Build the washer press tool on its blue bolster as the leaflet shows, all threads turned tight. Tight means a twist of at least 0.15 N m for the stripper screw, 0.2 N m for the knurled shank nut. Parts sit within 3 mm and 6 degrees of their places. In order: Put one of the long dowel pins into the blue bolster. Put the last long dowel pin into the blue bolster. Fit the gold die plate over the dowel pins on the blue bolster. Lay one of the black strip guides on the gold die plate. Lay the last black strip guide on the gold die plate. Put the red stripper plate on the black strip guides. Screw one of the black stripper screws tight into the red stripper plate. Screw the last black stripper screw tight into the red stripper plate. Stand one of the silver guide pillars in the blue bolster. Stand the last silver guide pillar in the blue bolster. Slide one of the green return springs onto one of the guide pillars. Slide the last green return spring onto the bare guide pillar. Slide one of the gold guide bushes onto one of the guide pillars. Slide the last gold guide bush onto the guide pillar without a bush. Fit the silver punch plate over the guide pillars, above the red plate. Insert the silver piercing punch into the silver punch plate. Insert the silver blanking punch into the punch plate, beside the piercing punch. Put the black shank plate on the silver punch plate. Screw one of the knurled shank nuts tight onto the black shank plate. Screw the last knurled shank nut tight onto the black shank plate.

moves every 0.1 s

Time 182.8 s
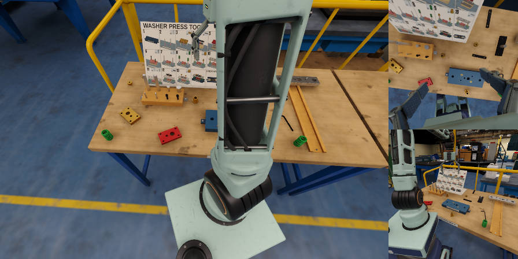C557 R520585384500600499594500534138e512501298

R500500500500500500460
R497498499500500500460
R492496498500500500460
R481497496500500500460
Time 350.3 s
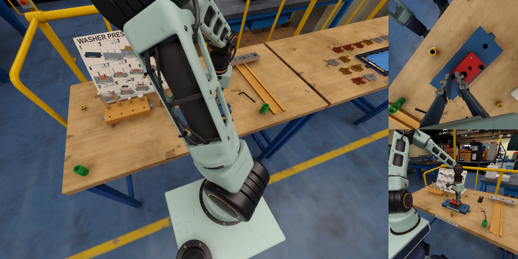C557 R521635370500600500405500532012e483515309

R500501499499530500500e466524506
R500501499500516499500
hold
hold
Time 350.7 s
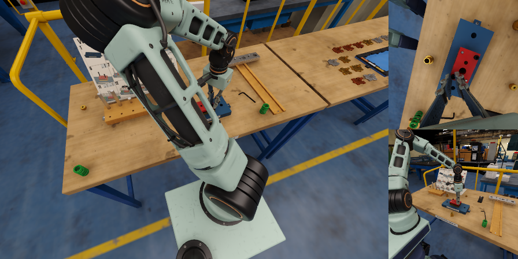C557 R522635370501600501418500558012e474521310

R500501499499486500510e494506503
R500501499499472500500
R500501500499461499500
R501500500500455499500
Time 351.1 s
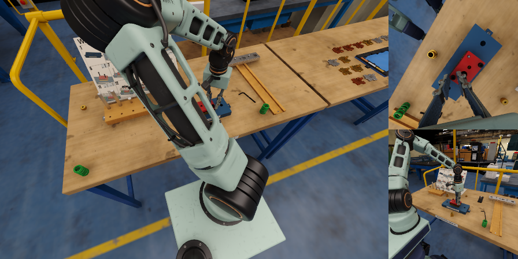C557 R522635370501600500403501525022e475520310

R501499500500452500500
R500499500500451500500
R500500501500451499500
R500500500500452499500
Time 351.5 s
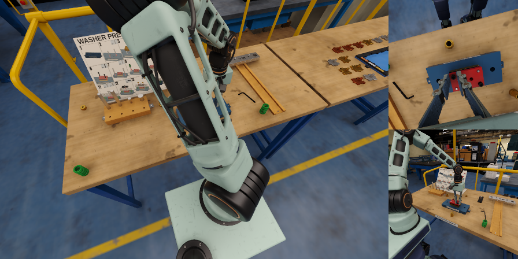C557 R521635370501600500411501455022e485514308

R500500500500451500500
R500499500500451500500
R500499500500451499500
R500500500500451499500
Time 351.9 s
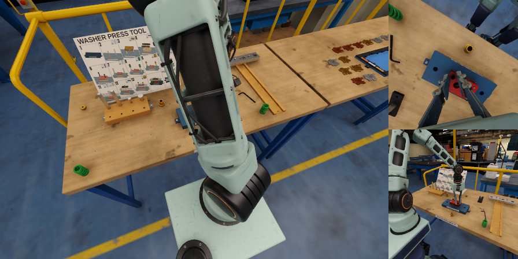C557 R521635370501600501465501406022e494509307

R500500500500451500500
R501500500500451500500
R500500500499451499500
R500500500499454499485
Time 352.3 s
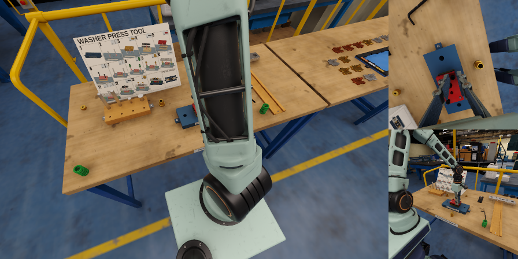C557 R522635370501600501537500407022e501506307

R500500501500462500500
R500500500500472500500
R500500499500485500500
hold
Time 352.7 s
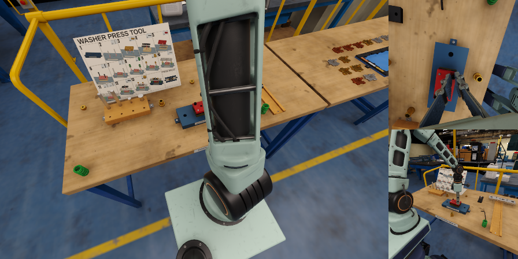C557 R522635370501600501573500431011e505505306

hold
hold
hold
R500500499500515500500
R500500499500531501500
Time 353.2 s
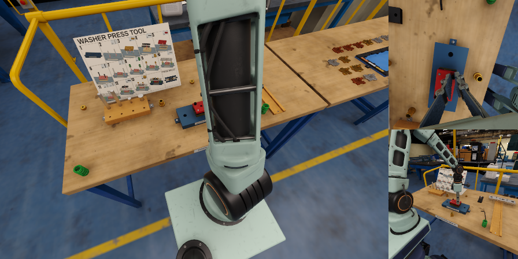C557 R522635370501600502567501426011e505505306

R500500499500542501500
R500500499500549501500
R500500499500553501500
R500500499500555502500e481507501
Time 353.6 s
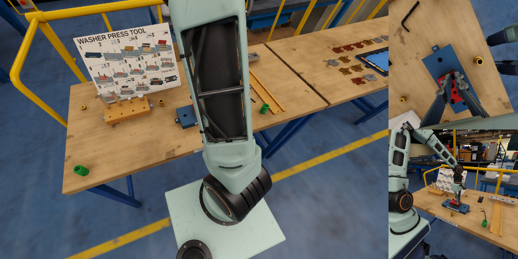C557 R522635370500600501503501400011e500507307

R500500499500554501500
R500500499500554501500
R500500500500554501500
R500500500500554501500
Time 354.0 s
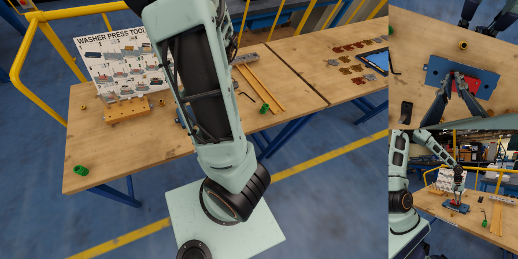C557 R522635370500600501430501429011e491510307

R500500500500553500500
R500501500500551500500
R500500500500500500500
hold
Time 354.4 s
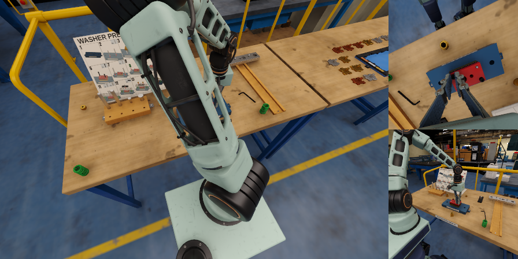C557 R522635370500600501405501470011e485513308

hold
hold
hold
R500500500500502500500
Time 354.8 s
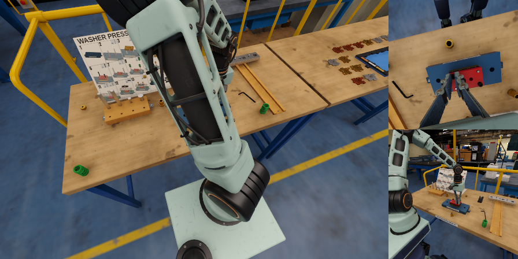C557 R522635370500600501408500462011e486512308

R500500500500512500500
R500500500500521500500
R500500500500517500500
hold
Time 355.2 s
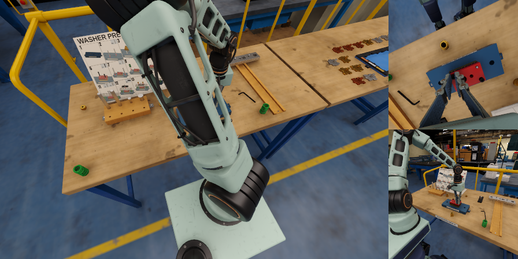C557 R522635370500600501402500481011e484514308

hold
R500500500500501500510
R500500500500501500509
hold
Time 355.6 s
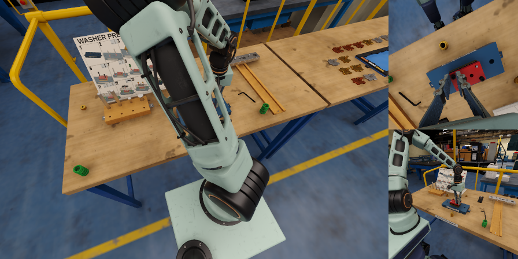C557 R522635370500600501402500482021e484514308

hold
hold
hold
R500494500
R498486500500498500500
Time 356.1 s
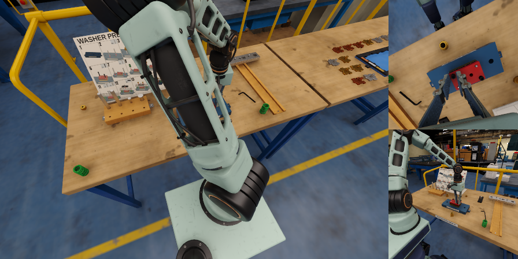C557 R521633370500600501402500482020e484514307

R487477500500491500500
R474473501500483500504
R461477501500476500500
R453484502500471500500
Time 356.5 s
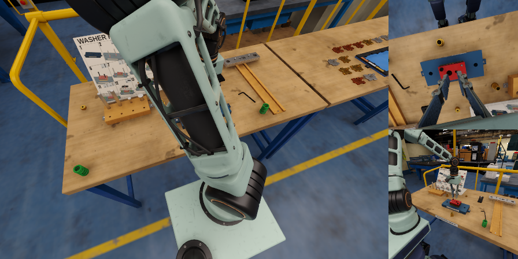C557 R508623370500600502411500455025e485509298

R451489502499468499500
R453492502499467499500
R456494501500467500500
R457494501500466501500
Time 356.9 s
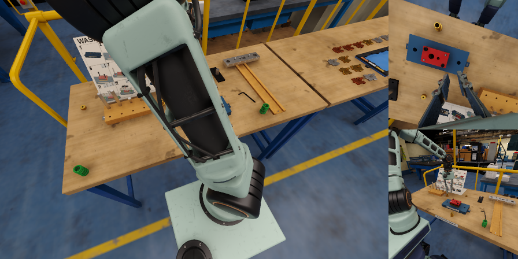C557 R488619371501600501444501417025e485508293

R460495502500467501500
R461495502500467500500
R462495501500467500500
R463496501499467500500
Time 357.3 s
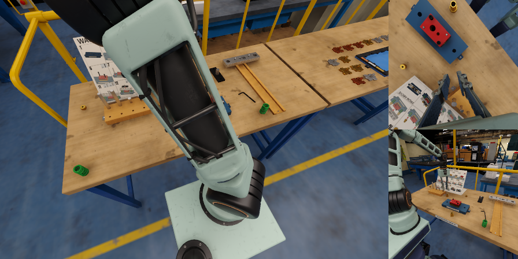C557 R472617372500600501491501400025e484508293

R464496502499467500500
R463496502500467500500
R463495501500467501500e492505503
R464495501500467501500
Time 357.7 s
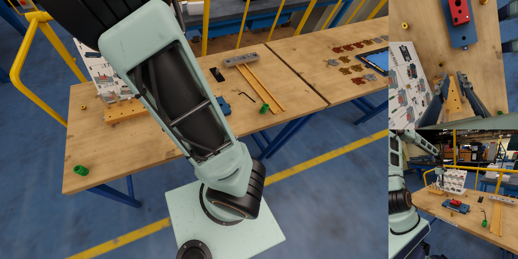C557 R455615372500600500540500409025e480510295

R463496501500466500500
R464496501500467500500
R463496501500467500500
R462495502500467501500
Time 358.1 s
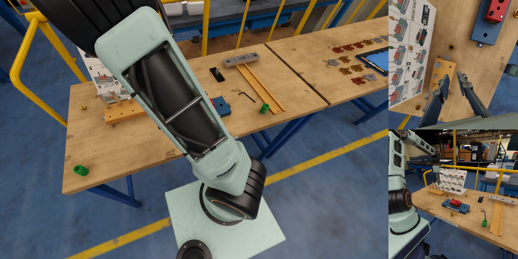C557 R439613373501600500580499440025e476514298

R460495501499467501500
R458495502500467500500
R456495502500467500500
R455495501500467501500
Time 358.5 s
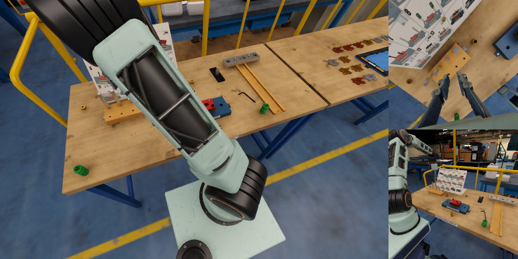C557 R421611374501600499599499486025e471520303

R453496502500468501500
R451497502500470500500
R455500502500475500500
R463503501500482501500
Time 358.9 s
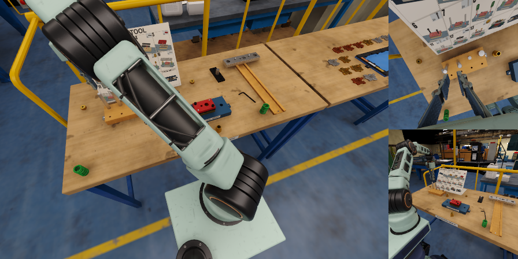C557 R401610374502600499596499527025e462533311

R476507501500489501500
R488511501500494501500
R496509501
R499505500
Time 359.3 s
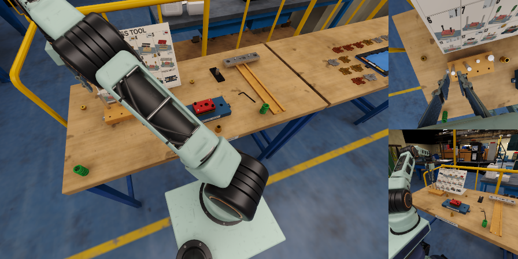C557 R396614375501600499594499535025e458540314

hold
hold
hold
hold
hold
